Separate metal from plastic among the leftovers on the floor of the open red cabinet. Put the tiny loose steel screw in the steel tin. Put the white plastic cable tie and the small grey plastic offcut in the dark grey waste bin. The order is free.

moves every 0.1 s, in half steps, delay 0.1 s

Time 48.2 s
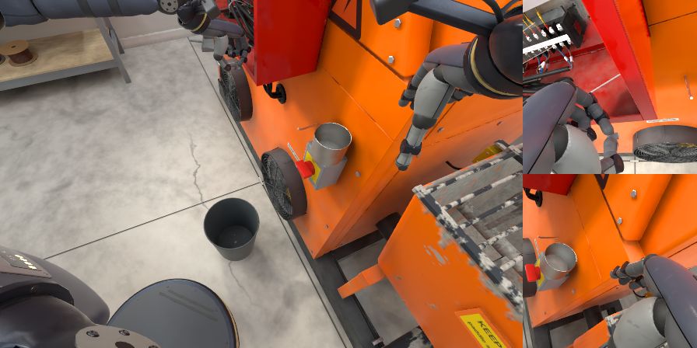C555 R550560312500600500536500593096t515488623i521606624m504606625r487607622l472604602e550533212 L486597397518598488432503427000t518464606i519446608m506456567r490459560l479460554e383546362

R500500500 L470590461502502507500m500500499
L478598470501502506500r500499499l500499499
L486602476501500506500t500498499i500502499m500500499
L489604478501500506500m500500501r499500500l500500501
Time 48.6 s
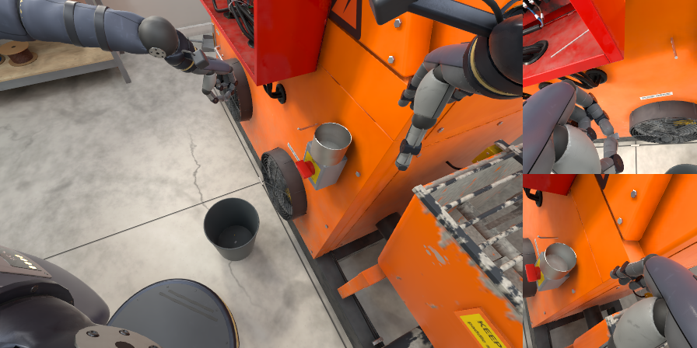C555 R550560312500600500536500593096t515488623i521606624m504606625r487607622l472604602e550533212 L478616388513599490432501427000t518464606i519446608m507456567r490459560l479460554e377551363

L491604480501500506500
L489604481501500506500
L491604483499500504500
L491604483499500504500
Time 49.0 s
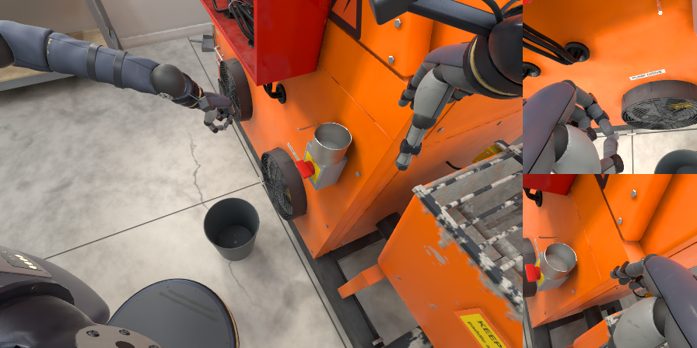C555 R550560312500600500536500593096t515488623i521606624m504606625r487607622l472604602e550533212 L475639383508599490432498427000t518464606i519446608m507456567r490459560l478460555e379563362

L491602480502500504500
L489602481502500504500
L491602483502500504500
L491604483502500504500
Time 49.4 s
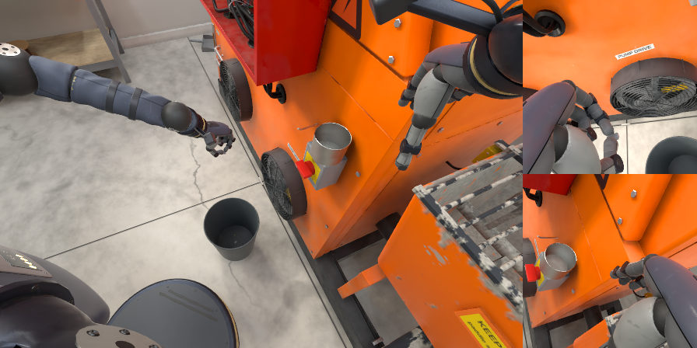C555 R550560312500600500536500593096t515488623i521606624m504606625r487607622l472604602e550533212 L473662379505599490432496427000t518464606i519446608m507456567r490459560l478460555e382576359

L491604483502500504500
L491604483501498506500
L491602483
L491602483502500504500
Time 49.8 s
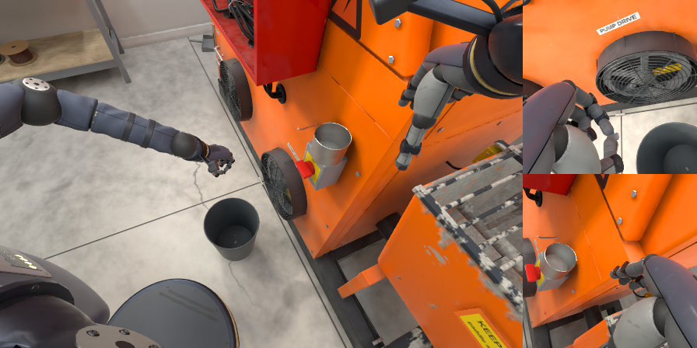C555 R550560312500600500536500593096t515488623i521606624m504606625r487607622l472604602e550533212 L471685375501600490432494427000t518464606i519446608m507456567r490459560l478460555e387590353

L492598484502500504500t500497499i500503499l501500500
L494588485500500503500i501503498m500500499l501500499
L493574487500500503500t501496498i501504498r500499499
L493558489
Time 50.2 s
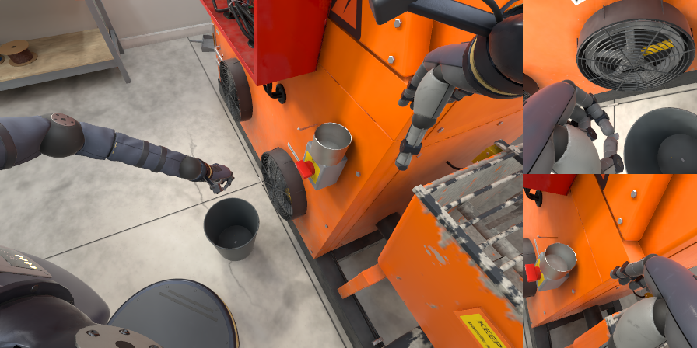C555 R550560312500600500536500593096t515488623i521606624m504606625r487607622l472604602e550533212 L469706372498600491432492427000t517464606i519446608m507456567r490459560l479460555e395603342

L497532495502498501500m500500499r500499499l500500499
L500510500t500497499i500502499
Lm500500501
L500500500r500501501l501500501
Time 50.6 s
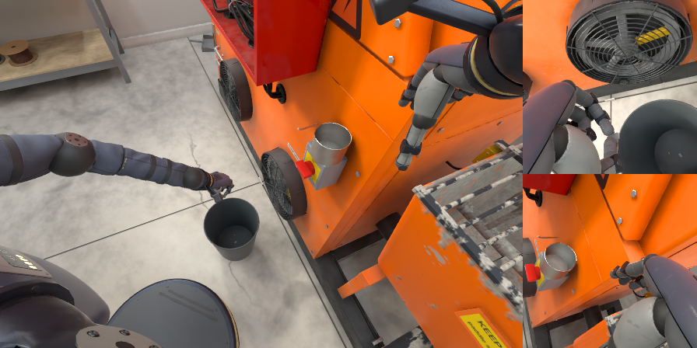C555 R550560312500600500536500593096t515488623i521606624m504606625r487607622l472604602e550533212 L468714370497600491433491426000t518464606i519447608m507456566r490458559l478460553e400608336

Le495504503
R500504500 L500504500
R500510500e500512500 L500512500e498512503
R500520500e500520500 L500520500e496520505
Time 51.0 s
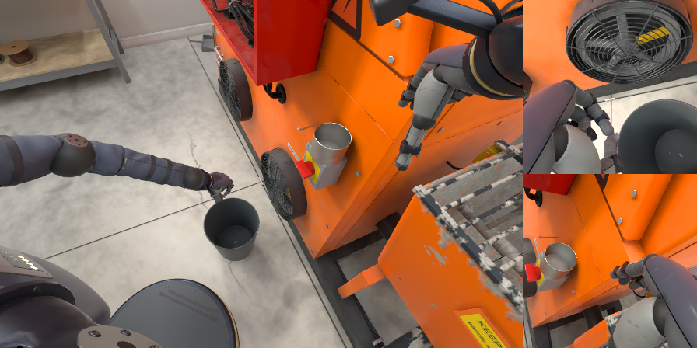C555 R550560312500600500536500593096t515488623i521606624m504606625r487607622l472604602e550533212 L468715370497600491433491426000t517464607i519447608m507456567r490459560l479460554e400609336

R500528500e500528500 L500528500e496530505
R500534500e500536500 L502534501e499536502
R498542499e500544500 L500542500e501542498
R500550500e503548500 L500550500e507546491
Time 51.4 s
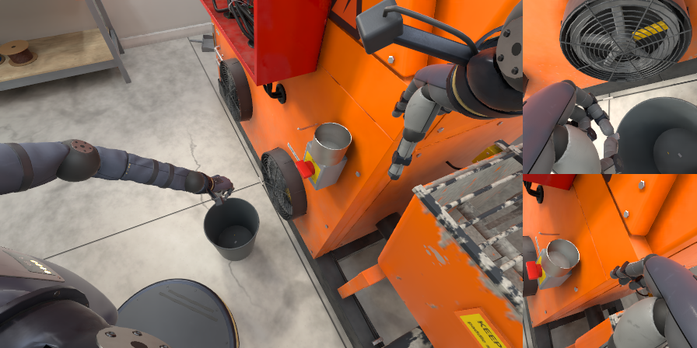C555 R550566312500600500536500593096t515488623i521606624m504606625r487607622l472604602e550539212 L468721370497600491433492426000t517464607i519447608m507456567r490459560l479460554e399615336

R500554500e503552500 L500554500e511548486
R500546500e500546500 L500546500e505546494
R500540500e500540500 L500540500e499540502
R497538500e500538500 L499538502e499540502
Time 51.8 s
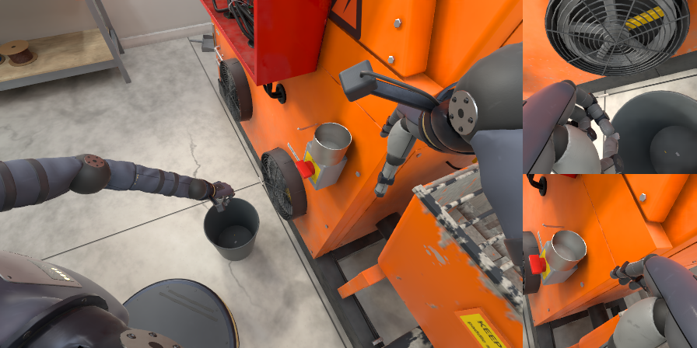C555 R550577312500600500536500593096t515488623i521606624m504606625r487607622l472604602e550550211 L468732370497600491433491426000t517464607i519447608m507456567r490459560l479460554e401625334

R498540499e500540500 L500540500e501540498
R500538500e500538500 L500540500e500540500
R500540500e500540500 L500540500e500542500
R500538500e500540500 L499538502e499540502
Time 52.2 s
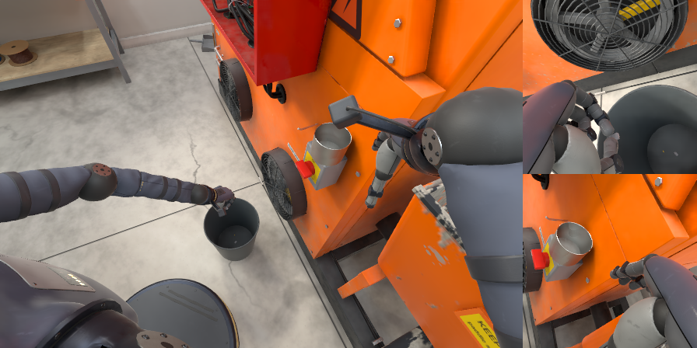C555 R550586312500600500536500593096t515488623i521606624m504606625r487607622l472604602e550559211 L468741370497600491433491426000t517464607i519447608m507456567r490459560l479460554e401634334

R500538500e500538500 L500538500e499538502
R500540500e500540500 L500540500e503540500
R500540500e500540500 L500540500e501540498
R500538500e500540500 L500538500e500540500
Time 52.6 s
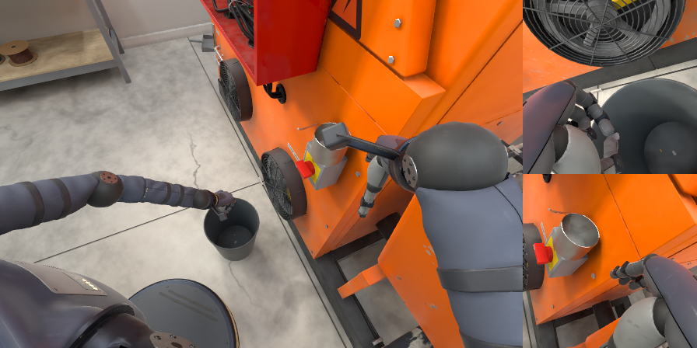C555 R550595312500600500536500593096t515488623i521606624m504606625r487607622l472604602e550568211 L468749370497600491433491426000t517464607i519447608m507456567r490459560l479460554e401643334

R500536500e500538500 L500538500e499538502
R498540499e500540500 L500540500e501540498
R498540499e500540500 L500540500e501540498
R500538500e500538500 L500538500e499538502
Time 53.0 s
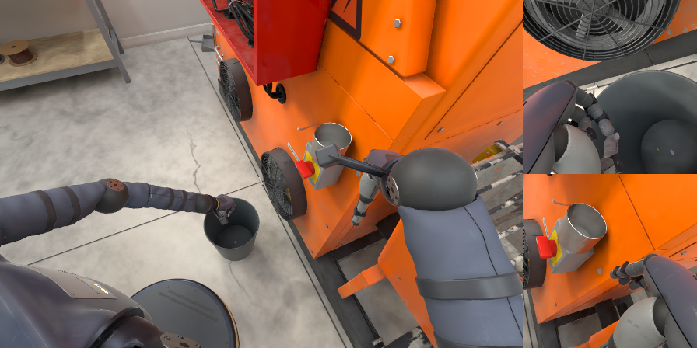C555 R550603312500600500536500593096t515488623i521606624m504606625r487607622l472604602e550576211 L468758370497600491433491426000t517464607i519447608m507456567r490459560l479460554e401652334

R500538500e500538500 L500538500e499540502
R499540502e500540500 L500540500e500540500
R500540500e500540500 L500540500e500540500
R500538500e500538500 L500538500e499540502
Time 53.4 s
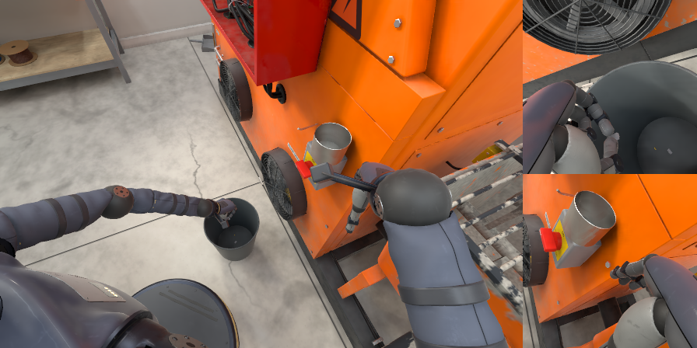C555 R550612312500600500536500593096t515488623i521606624m504606625r487607622l472604602e550585211 L468767370497600491433491426000t517464607i519447608m507456567r490459560l479460554e401660334

R500536500e500538500 L500536500e498538503
R498538499e500540500 L500540500e501540498
R500540500e500540500 L500540500e500540500
R500540500e500540500 L500540500e500540500
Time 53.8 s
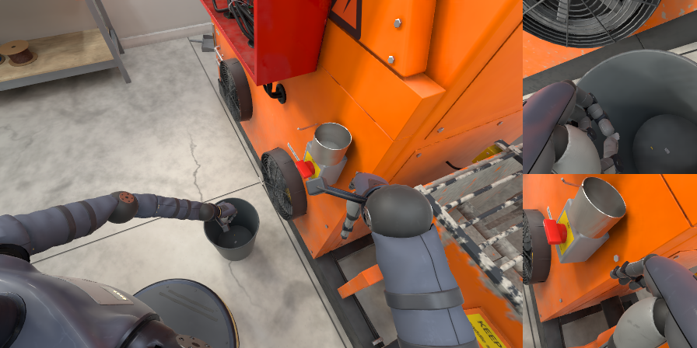C555 R550621312500600500536500593096t515488623i521606624m504606625r487607622l472604602e550594211 L468775370497600491433492426000t517464607i519447608m507456567r490459560l479460554e401669334

R500538500e500538500 L499538502e499540502
R498534499e500536500 L500536500e496536505
R500528500e497530500 L500530500e490532513
R500520500e497520500 L500520500e490524513
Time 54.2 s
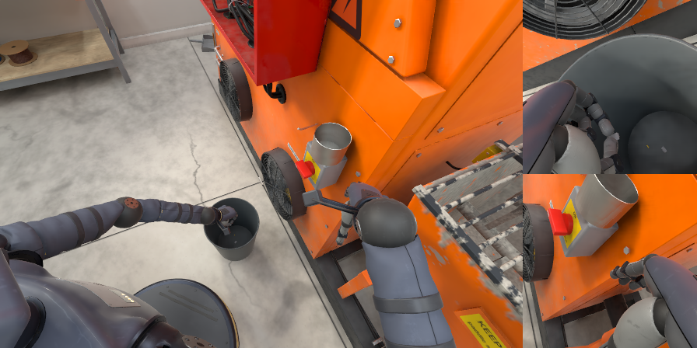C555 R550629312500600500536500593096t515488623i521606624m504606625r487607622l472604602e550602211 L468784370497600491433491426000t517464607i519447608m507456567r490459560l479460554e400678335

R499512502 L499510502e495512506
Le501504498
hold
hold
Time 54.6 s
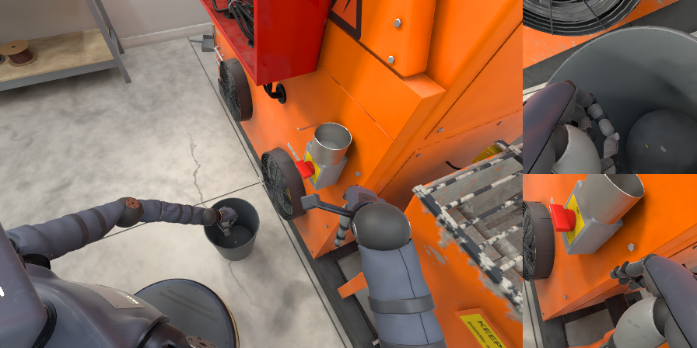C555 R550632312500600500536500593096t515488623i521606624m504606625r487607622l472604602e550605212 L468786371497600491433492426000t517464607i519447608m507456567r490459560l479460554e399681336

hold
hold
Lt500498499i500501500
Lt500499500i500501500
Lt500501500i500499500
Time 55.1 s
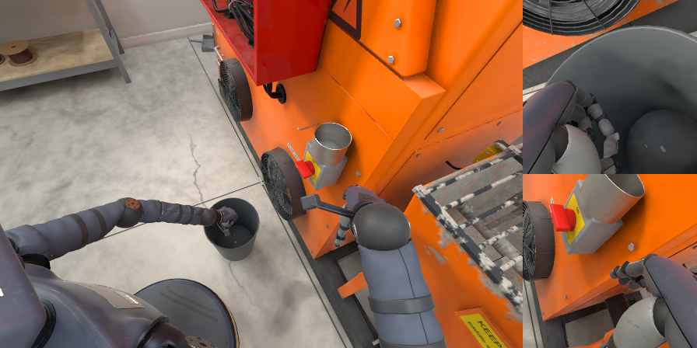C555 R550632312500600500536500593096t515488623i521606624m504606625r487607622l472604602e550605212 L468787370497600491433491426000t517464607i519446608m507456567r490459560l479460554e399681336

Lt500503500i500497500
Lt500505501i499496499
Lt500507501i499491500m500500502r500500502l500500502
Lt500503500r500501503l500501503
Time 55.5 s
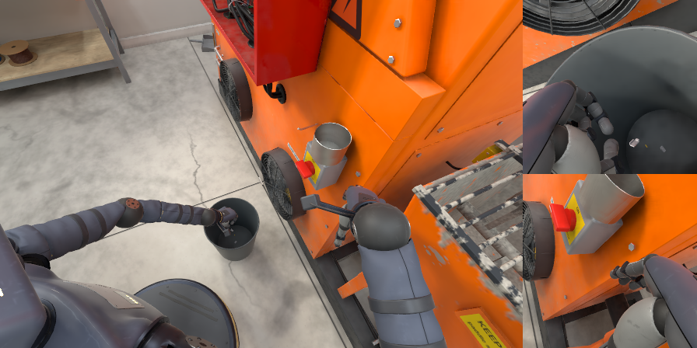C555 R550632312500600500536500593096t515488623i521606624m504606625r487607622l472604602e550605212 L468787370497600491433491426002t517467607i519444608m507456567r490459560l479460554e399681336

Lm500499503r500501505l500502503
Lm500500505r500501503l500501503
Lr500500502
Lr500500502
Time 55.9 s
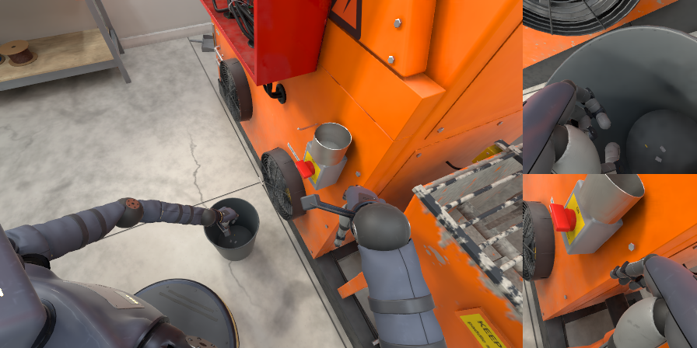C555 R550632312500600500536500593096t515488623i521606624m504606625r487607622l472604602e550605212 L468787370497600491433491426008t517470607i518437608m507456571r490460564l478461558e399681336

Ll501500501
Lr500500501
Lm500500501
hold
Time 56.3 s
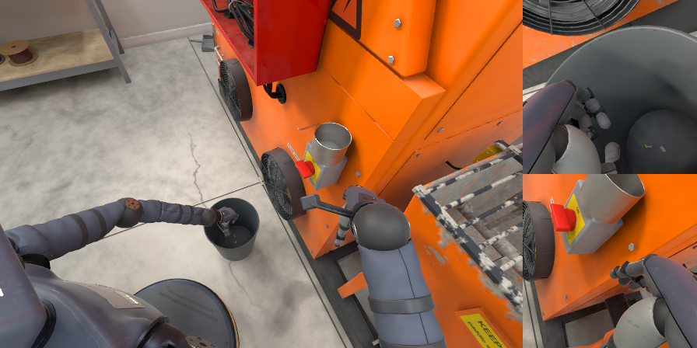C555 R550632312500600500536500593096t515488623i521606624m504606625r487607622l472604602e550605212 L468787370497600491433491426008t517470607i518436608m507456574r490460566l479461559e399681336

R498498499 L500498500
R498494499 L500494500
R500486500e500488500 L500486500e500486500
R500476500e502476501 L500476500e504476495
R500468500e500468500 L500468500e504466495
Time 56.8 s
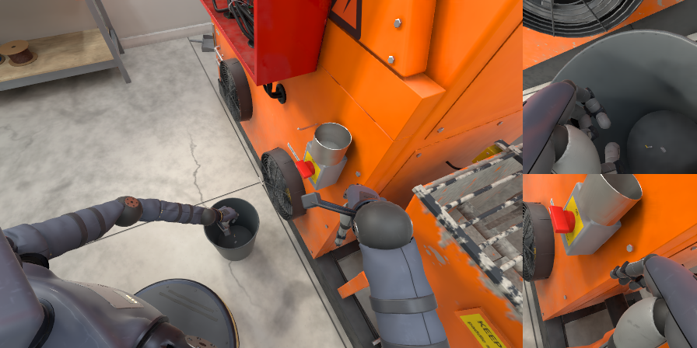C555 R550630312500600500536500593096t515488623i521606624m504606625r487607622l472604602e550604212 L468784371497600491433492426008t517470607i518436608m507456574r490460566l479461559e399680337

R500462500e500462500 L500462497e500462500
R500454500e500456500 L500454500e495456506
R498446499e497450500 L499446502e490452513
R498452499e497454500 L497452500e495456506
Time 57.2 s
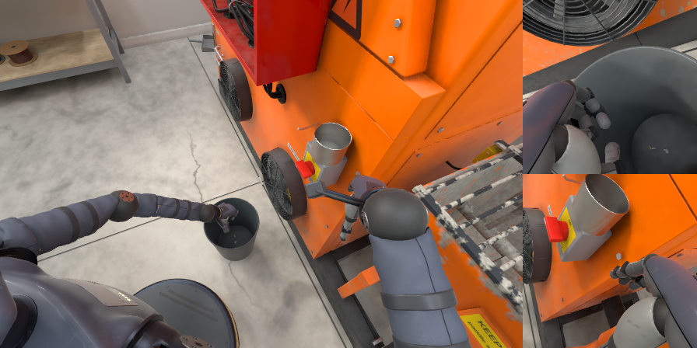C555 R550620312500600500536500593096t515488623i521606624m504606625r487607622l472604602e550595212 L469775370497600491433492426008t517470607i518436608m507456574r490460566l479461559e399671337

R500456500e500456500 L500458500e500458500
R500460500e500458500 L501460498e501460498
R500460500e500458500 L500458500e500458500
R500458500e500458500 L497458500e500458500
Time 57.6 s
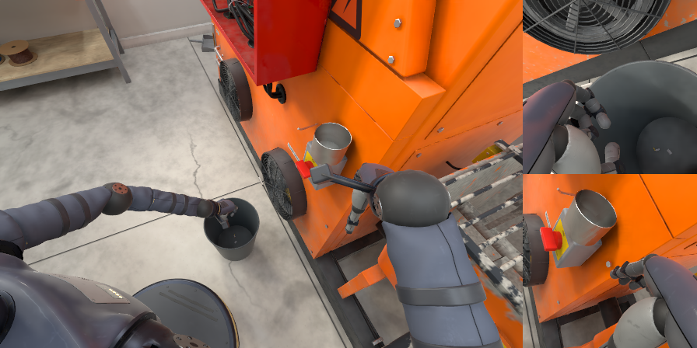C555 R550611312500600500536500593096t515488623i521606624m504606625r487607622l472604602e549585212 L468765370497600491433491426008t517470607i518436608m507456574r490460566l479461559e398661338

R500456500e500458500 L500458500e500456500
R500460500e500460500 L500460500e501460498
R500460500e500460500 L500458500e500458500
R499460502e502460501 L500460500e501458498
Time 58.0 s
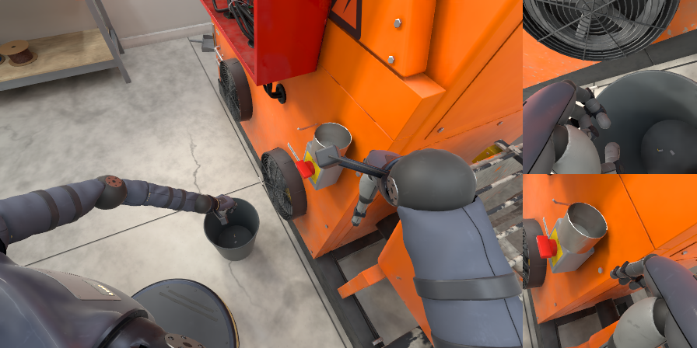C555 R550602312500600500536500593096t515488623i521606624m504606625r487607622l472604602e549576211 L468756370497600491433492426008t517470607i518436608m507456574r490460566l479461559e398652338

R499458502e500458500 L500458500e500458500
R500458500e500460500 L501460498e500460500
R498460499e500462500 L500460500e500462500
R498460499e500460500 L500458500e499460502
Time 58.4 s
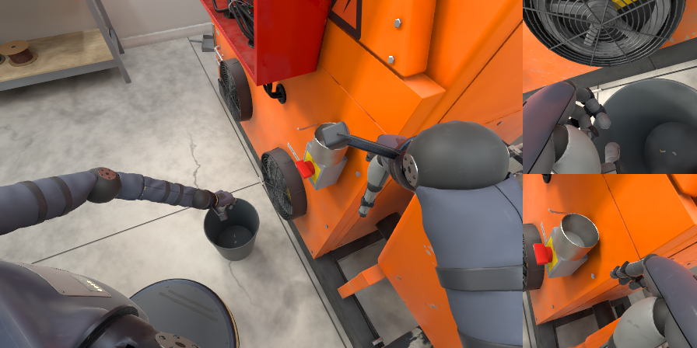C555 R550592312500600500536500593096t515488623i521606624m504606625r487607622l472604602e549567212 L468747370497600491433492426008t517470607i518436608m507456574r490460566l479461559e398643338

R500460500e500460500 L499460502e500460500
R500460500e500460500 L499460502e500460500
R500462500e500462500 L500462497e502462497
R500458500e500458500 L500458500e501458498
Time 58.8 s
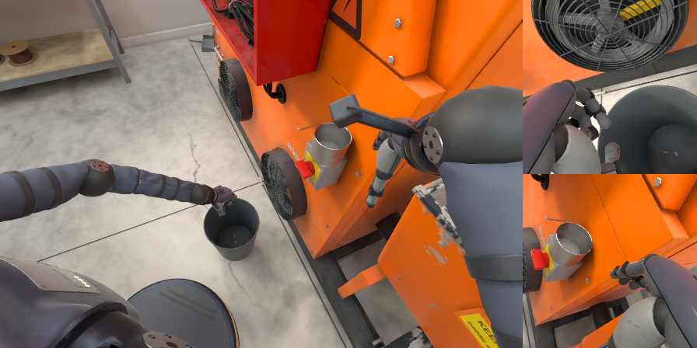C555 R550584312500600500536500593096t515488623i521606624m504606625r487607622l472604602e549558212 L468738370497600491433492426008t517470607i518436608m507456574r490460566l479461559e398634338

R500456500e500456500 L500456500e500456500
R500456500e500456500 L500456500e499456502
R498458499e500460500 L500460500e500458500
R500462500e500462500 L500462500e501462498
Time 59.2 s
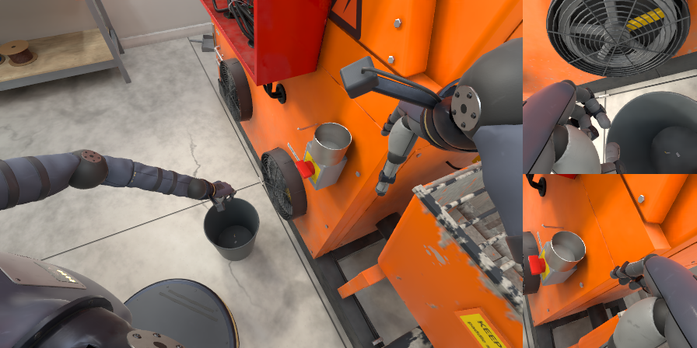C555 R550574312500600500536500593096t515488623i521606624m504606625r487607622l472604602e549549212 L468729370497600491433492426008t517470607i518436608m507456574r490460566l479461559e398625338

R500462500e500462500 L500462500e501462498
R500462500e500462500 L500460500e500460500
R497462500e502464501 L500462500e502462497
R497470500e503468500 L500470500e509466489
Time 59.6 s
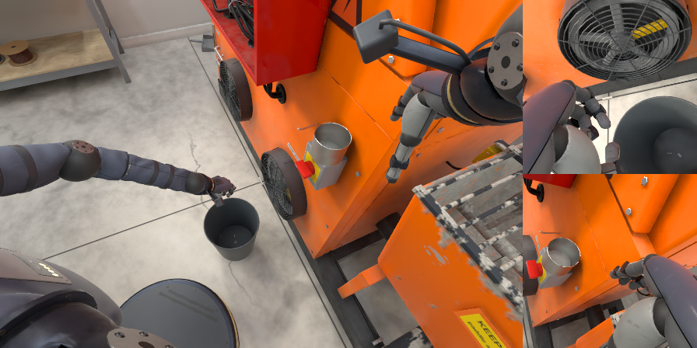C555 R550566312500600500536500593096t515488623i521606624m504606625r487607622l472604602e549540212 L468720370497600491433492426008t517470607i518436608m507456574r490460566l479461559e398616338

R500478500e503476500 L498480499e509474489
R501488498 L498488499e504486495
R500496500
hold
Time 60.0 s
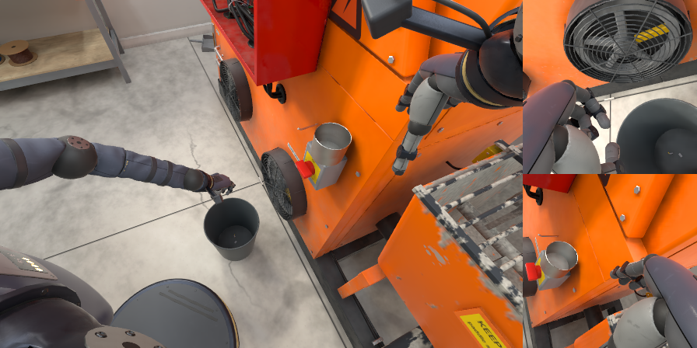C555 R550562311500600500536500593096t515488623i521606624m504606625r487607622l472604602e550535212 L468716370497600491433491426008t517470607i518436608m507456574r490460566l479461559e399611336

hold
hold
hold
L501472506t500506501i499494500
L501440511500502497500t499513500i498486499
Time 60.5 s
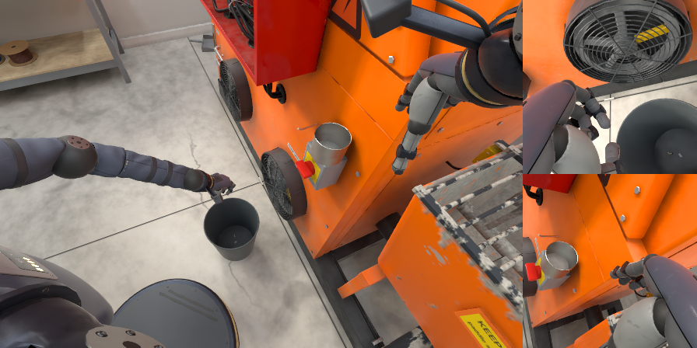C555 R550562312500600500536500593096t515488623i521606624m504606625r487607622l472604602e550535212 L468716370497600491433492426008t517470607i518436608m507456574r490460566l479461559e399611336

L502416517501502496500t497516507i497479510
L502404517501500493500t498518514i498477517
L505396517501500493500t498524516i499480515
L503394515499500494500t502519510
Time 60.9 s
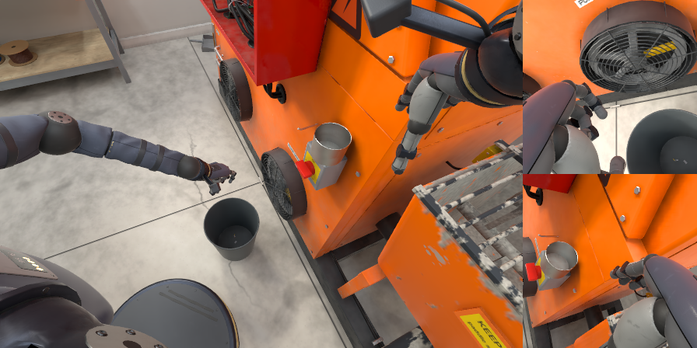C555 R550562312500600500536500593096t515488623i521606624m504606625r487607622l472604602e550535212 L469700374501600492433494426036t515486614i515414619m507456574r490460566l479461559e390601348

L505392517499500494500t501512503i501494501
L503392518501500493500t500504500
L503394518501500493500t499501500i500498500
L503392518501500493500
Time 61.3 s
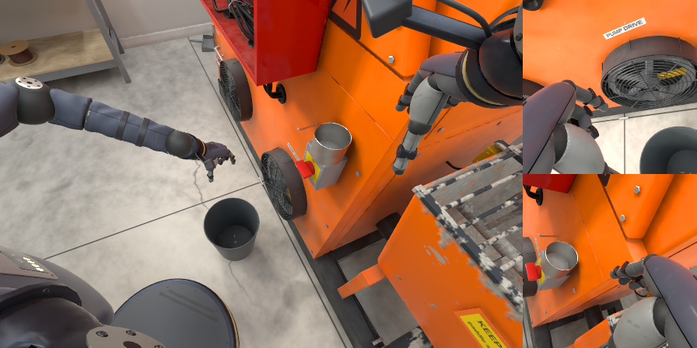C555 R550562312500600500536500593096t515488623i521606624m504606625r487607622l472604602e550535212 L470676377506600493432499426061t516505624i515401625m507456574r490460566l479461559e381588357

L505392517501500493500
L505394517501500493500
L505394517502498491500
L505392517502498491500
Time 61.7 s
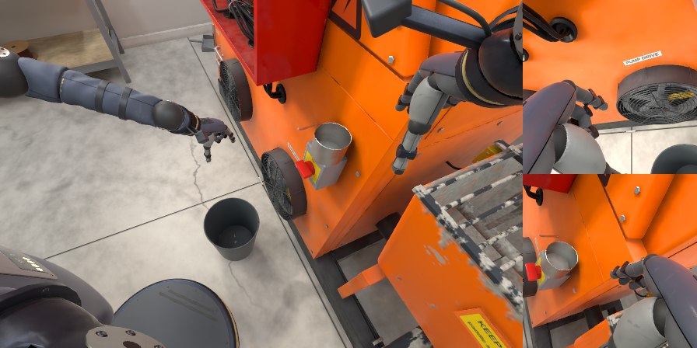C555 R550562312500600500536500593096t515488623i521606624m504606625r487607622l472604602e550535212 L471653381511599494433503426062t515505624i515400625m507456574r490460566l479461559e375575361

L506392518502500491500
L506394518502500491500
L509394517502498491500
L511394519502498494500
